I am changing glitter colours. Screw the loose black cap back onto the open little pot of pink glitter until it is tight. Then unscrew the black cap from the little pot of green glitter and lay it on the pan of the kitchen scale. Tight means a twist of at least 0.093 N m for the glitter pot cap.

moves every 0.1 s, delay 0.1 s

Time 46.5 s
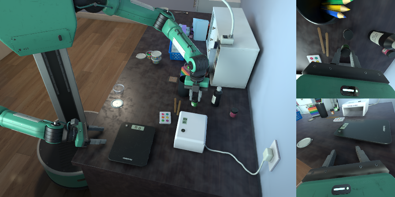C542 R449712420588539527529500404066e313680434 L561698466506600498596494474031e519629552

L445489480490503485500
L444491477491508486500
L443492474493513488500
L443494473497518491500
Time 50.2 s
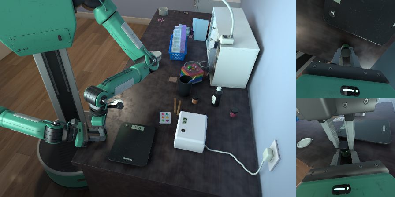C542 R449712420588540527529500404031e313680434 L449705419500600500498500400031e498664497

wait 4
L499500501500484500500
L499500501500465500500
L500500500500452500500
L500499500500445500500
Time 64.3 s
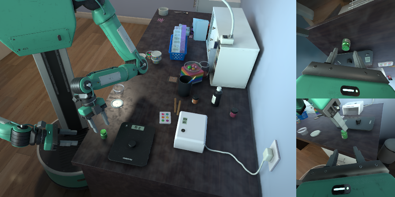C542 R420705411588540527529500404051e287673432 L448700420531591471568500574052e484674508

hold
L500499501
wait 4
L501499501
hold
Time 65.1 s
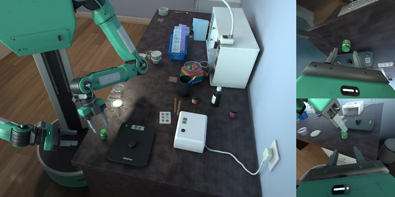C542 R420705411588540527529500404051e287673432 L448700420531591471568500574052e484674508

hold
hold
L501502500500500500490
L502505499
L503509498
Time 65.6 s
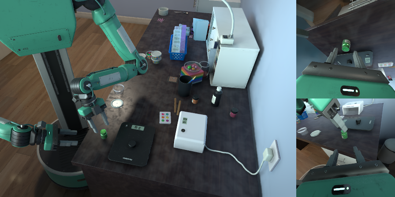C542 R420705411588540527529500404051e287673432 L448701420531591471568500574046e484674508

L503512498
L503513498
L502514499
L501514499
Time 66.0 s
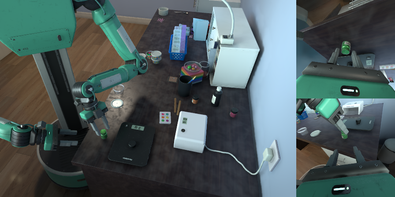C542 R420705411588540527529500404051e287673432 L450705418531591472568500574042e484674509

L501513500
L500509500
L500506500
hold
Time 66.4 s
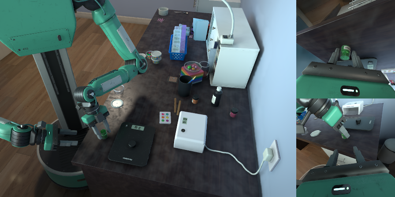C542 R420705411588540527529500404051e287673432 L450711418531591472568500574042e484675511

hold
hold
L500499501500500500460
L500499501500500500460
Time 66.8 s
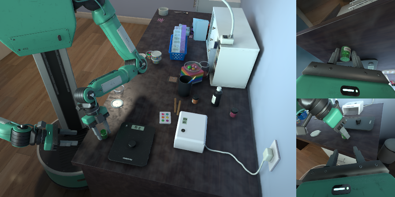C542 R420705411588540527529500404051e287673432 L450712418531591471568500574042e484675511

L500499500499500500461
hold
hold
hold
L500496501
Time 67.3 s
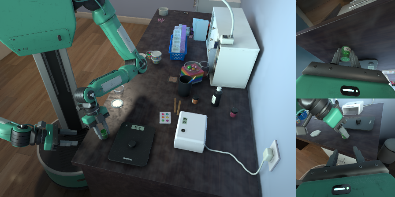C542 R420705411588540527529500404051e287673432 L450712418531591471568501574030e484675511

L500491502
L503485503500499500500
L508481506500497500500e508496498
L517480511500494500500
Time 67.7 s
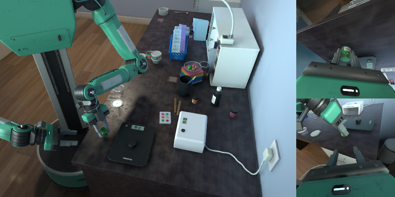C542 R420705411588540527529500404051e287673432 L451707418531591471567501574030e484675511

L528481517500491499500
L539485524501487499500
L547489529500484500500
L552492532500482500500e521484533
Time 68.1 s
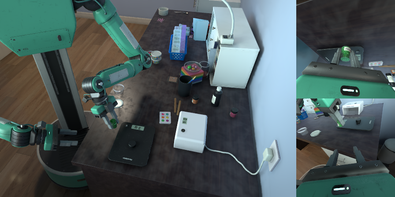C542 R420705411588540527529500404051e287674432 L464701426535591477555500584030e490672516

L554494532500482500500e522481533
L555495530500482499500e519481531
L555496529500482499500e517481530
L555497527500482499500e515481527
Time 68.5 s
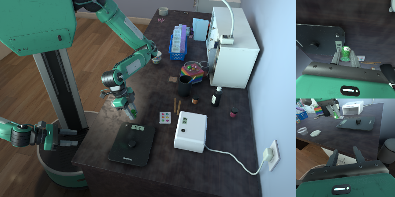C542 R421705411588540527529500404051e287674432 L484699438539591485534501594030e498664530

L556498525500481500500e513481524
L556499524500481500500
L557500522500482499500
L557502520500482499500
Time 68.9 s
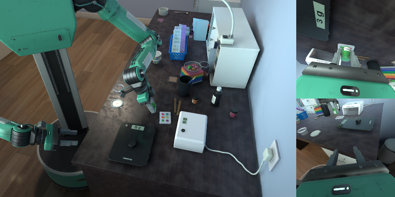C542 R421705411588540527529500404051e287673432 L511698450542591497504501600030e504656541

L558503519500482500500e508489508
L558503518500482500500e508490503
L558504516500482499500e507493498
L556505514500483499500
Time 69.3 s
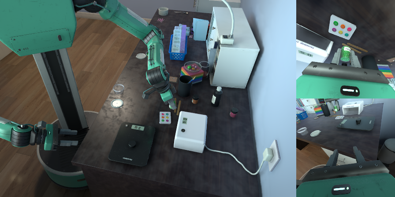C542 R421705411588540527529500404051e287674432 L536700457541591509478500598030e507651546

L553507513500484499500
L544509511500487499500
L535512509500490499500
L524513507500494499500
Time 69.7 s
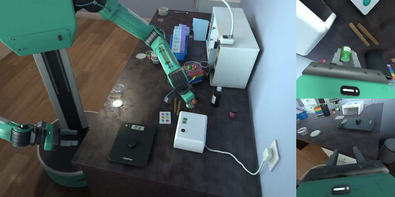C542 R421705411588540527529500404051e287673432 L557704463539590518458501591030e508651543

L515512504
L506509502
L502506501500500500500
L500502501
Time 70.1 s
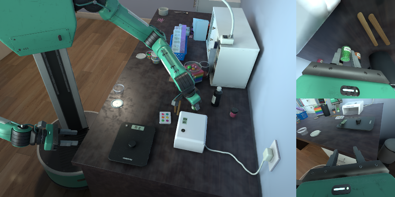C542 R421705411588540527529500404051e287673432 L563709464539590519454501589030e508652541

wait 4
L498498500
hold
hold
hold
L498500501
L498502501
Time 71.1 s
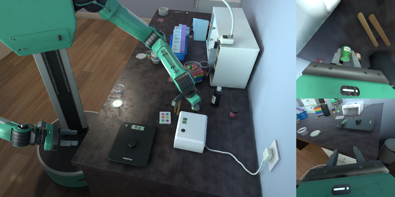C542 R421705411588540527529500404051e287673432 L563709464538590519454501589030e508652540

L499503501
L499503500
L499503500
L499504500
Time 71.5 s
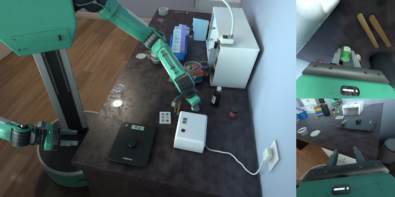C542 R421705411588540527529500404051e287673432 L562711464538590519454501589030e507653540

L499504501
L499499501
hold
hold
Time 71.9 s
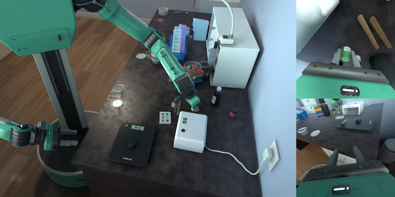C542 R420705411588540527529500404051e287673432 L562712464538590519454501589030e507653540

hold
hold
hold
L500499501500500500514
hold
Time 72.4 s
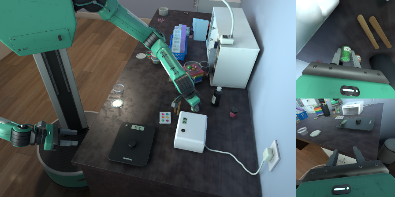C542 R421705411588540527529500404051e287673432 L562712464538590519454501589031e507653540

L499498500
hold
hold
L498495500
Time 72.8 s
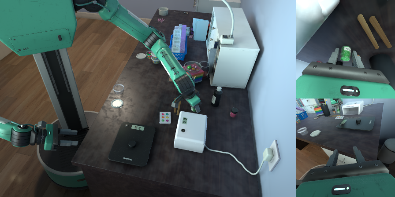C542 R421705411588540527529500404051e287673432 L562712464538590519454501589044e507653540

L498491500
L497485500
L495479500
L492474501
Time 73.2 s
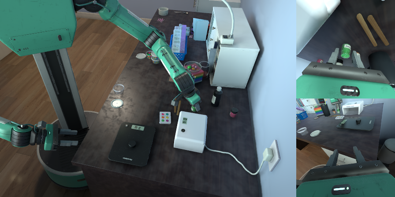C542 R421705411588540527529500404051e287673432 L562707464538590519454501589044e508652541

L489470503500500500525
L485467507
L483466509
L482468510e504489512
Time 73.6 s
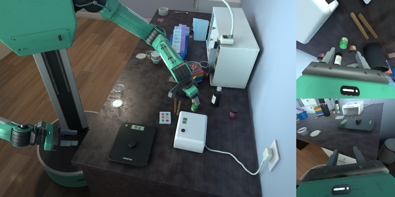C542 R421705411588540527529500404051e287673432 L557695466538590519454501589069e509649544

L484471510
L488479508
L492487505
L496493502
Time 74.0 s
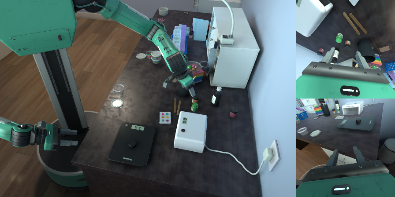C542 R421705411588540527529500404051e287673432 L552686469538590519454501589069e510646549

hold
hold
hold
hold
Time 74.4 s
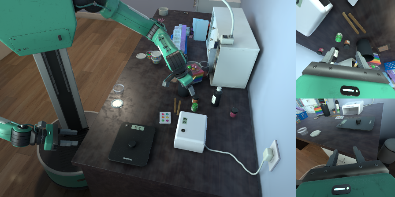C542 R421705411588540527529500404051e287673432 L551684469538590519454501589069e510645549

hold
hold
hold
hold
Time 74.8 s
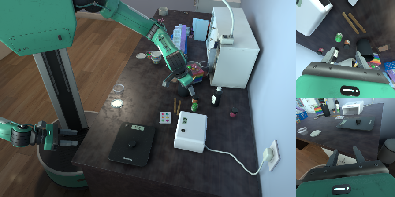C542 R421705411588540527529500404051e287673432 L551684469538590519454501589069e510645549

done
